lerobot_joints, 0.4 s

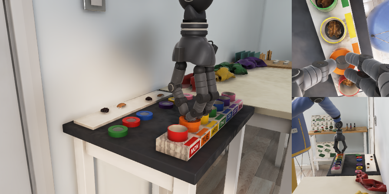R joints 116 5 -111 120 -62 13 20, 534 136 79, 0 0 -100, -100 -6 0, 14, tips 0 -18 177, 15 18 178, -15 18 178. Torso joints 566. Camera 122 525 274, 81 -51 -28, -53 -85 1
{"j1.pos": 115.7, "j2.pos": 4.8, "j3.pos": -110.6, "j4.pos": 119.9, "j5.pos": -62.1, "j6.pos": 13.4, "j7.pos": 20.4, "grip.pos": 9, "thumb_x.pos": 0.0, "thumb_y.pos": -18.5, "thumb_z.pos": 176.7, "index_x.pos": 15.2, "index_y.pos": 17.6, "index_z.pos": 178.2, "middle_x.pos": -15.2, "middle_y.pos": 17.8, "middle_z.pos": 178.1, "t1.pos": 566.3}

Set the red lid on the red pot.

{"j1.pos": 116.4, "j2.pos": 4.7, "j3.pos": -109.9, "j4.pos": 117.2, "j5.pos": -62.8, "j6.pos": 15.5, "j7.pos": 18.5, "grip.pos": 37, "thumb_x.pos": 0.0, "thumb_y.pos": -40.0, "thumb_z.pos": 177.0, "index_x.pos": 15.2, "index_y.pos": 38.7, "index_z.pos": 178.6, "middle_x.pos": -15.2, "middle_y.pos": 39.5, "middle_z.pos": 178.4, "t1.pos": 566.8}
